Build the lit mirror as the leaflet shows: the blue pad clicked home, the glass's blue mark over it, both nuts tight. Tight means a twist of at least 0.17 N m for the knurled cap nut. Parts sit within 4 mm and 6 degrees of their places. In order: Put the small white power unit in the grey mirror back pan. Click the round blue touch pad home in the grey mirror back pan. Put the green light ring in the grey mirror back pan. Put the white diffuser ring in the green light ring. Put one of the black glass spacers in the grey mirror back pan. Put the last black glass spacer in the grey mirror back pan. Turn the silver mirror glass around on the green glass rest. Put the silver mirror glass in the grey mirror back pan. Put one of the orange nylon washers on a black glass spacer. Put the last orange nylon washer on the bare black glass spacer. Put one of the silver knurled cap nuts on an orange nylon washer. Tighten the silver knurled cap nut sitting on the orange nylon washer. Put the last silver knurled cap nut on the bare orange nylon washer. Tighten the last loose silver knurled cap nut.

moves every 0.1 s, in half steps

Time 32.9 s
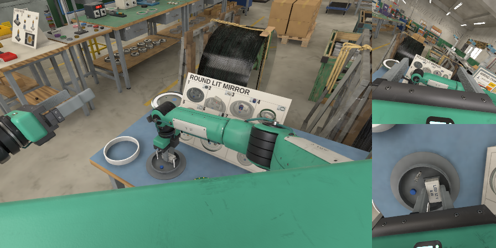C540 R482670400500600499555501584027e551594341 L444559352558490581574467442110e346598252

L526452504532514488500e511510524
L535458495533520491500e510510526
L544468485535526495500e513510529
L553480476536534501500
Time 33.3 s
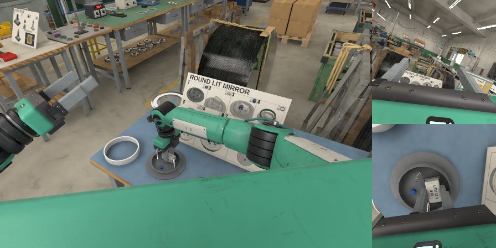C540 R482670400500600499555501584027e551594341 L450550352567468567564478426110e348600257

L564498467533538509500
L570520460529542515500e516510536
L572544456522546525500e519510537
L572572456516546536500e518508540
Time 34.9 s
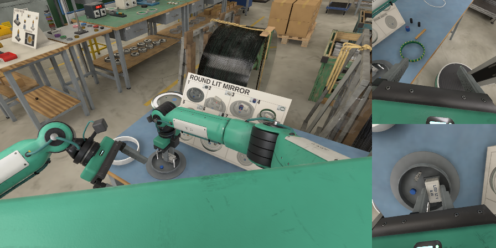C540 R482670400500600499555501584027e551594341 L470618338579561489485501401110e359602282

L494512501
hold
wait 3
L504498498
L505496498
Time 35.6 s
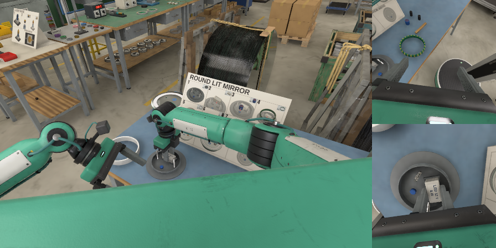C540 R482670400500600499555501584027e551594341 L469620338576564489485500401110e359602282

hold
hold
hold
R502498499502500499515
R502494499504500498509
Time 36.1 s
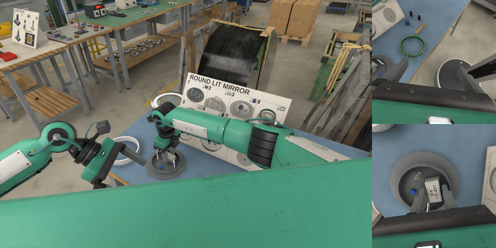C540 R482670400500600499555500584039e551594341 L469620338576564489485500401110e359602282

R502472499
R504446498
R507416497501502502500 L503498497
R515398495502502504500 L505500498501500502460
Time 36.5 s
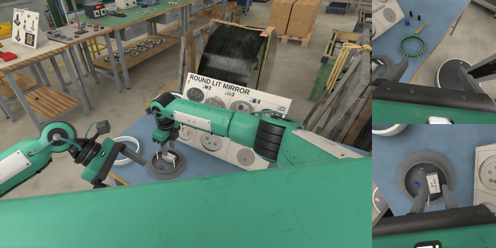C540 R482657400500600501555499583036e555591343 L469620338576564489485500401110e359602282

R534394493503506507500 L524506505500496500460
R551400490508510512500 L548512514500490500460
R564410486511512515500 L576520523499486498470
R572414485512514517500 L593524531501482497500
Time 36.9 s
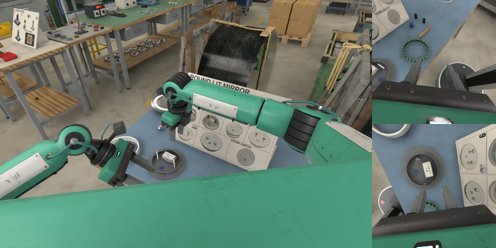C540 R492638398492599508561499579036e573585344 L480623342577563494493499400054e365605286

R578418484512516517500 L600528532501480497500
R581422485512516517500 L600528532501478497500
R583426484515516518500 L600530532501478497500
R585428484516516517500 L601530534503480497500
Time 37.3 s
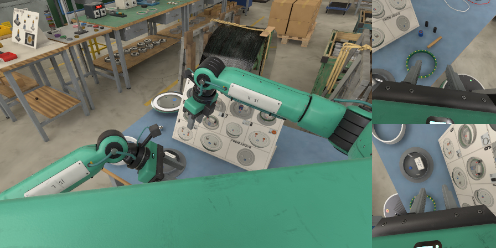C540 R509622396481596520570499572036e596582338 L501630349578562505507499400054e380613294

R585428484516516517500 L599528534503480497500
R585428484516516517500 L598530533501478497500
R585428484518516516500 L598530533501478497500
R585428484518518516500 L598534533503480497500
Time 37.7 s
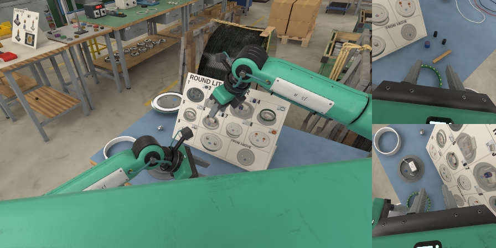C540 R525609393474591532577500564036e616578326 L519635356578560515520499402054e398620299

R583428484520518515500 L594536532504480498500
R583426484519516513500 L592542533502480499500
R583426484519516513500 L589546532501482497500
R585426484519516513500 L584554530501484497500
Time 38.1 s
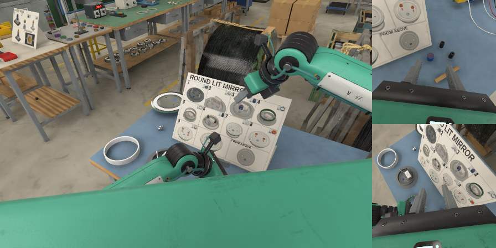C540 R543594390469582548584500554036e633572311 L539644363577559526532499405054e418625300

R584426482521516512500 L576560527502486499500
R584426482522516510500 L568564524502490499500
R582428483522516510500 L547558516502494499500
R577430485520516511500 L526546510502496499500
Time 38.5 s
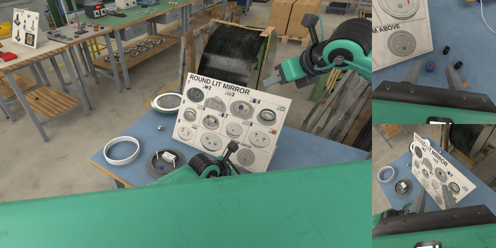C540 R563577387470570565591500542036e645562293 L554658368575558531539500408054e434627299

R562442487517512508500 L509526505
R546456490512510503500 L501508502
R524476494507506501500
R507490497503502501500
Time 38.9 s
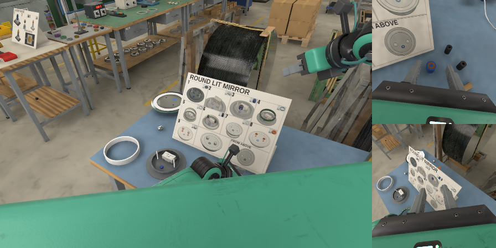C540 R571570386472563572593500536036e651555282 L555660369575558532539500408054e436627299

hold
L499498498
hold
hold
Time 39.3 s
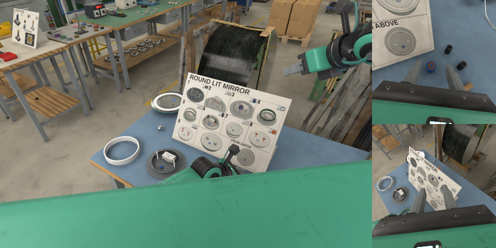C540 R572570386472563572593500537036e651555282 L555660369575558532539500408054e436627299

R496498495 L497498497
R494498496 L495498498
hold
R495498498
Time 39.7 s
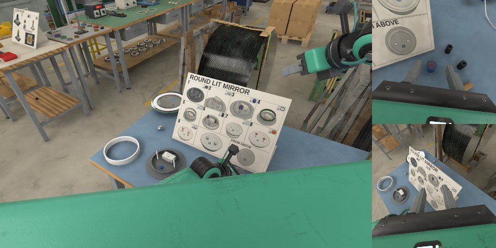C540 R571570386472563572593500537036e651555282 L555660369575558532539500408054e436627299

R497498497
hold
L499498498
L502500499
L505504502
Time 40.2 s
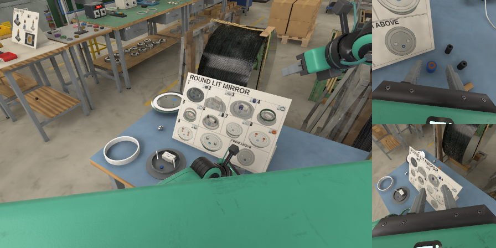C540 R571570386472563572593500537036e651555282 L555660369575558532539500408054e436627299

L506506504
L506506504
L506504504
L506502504
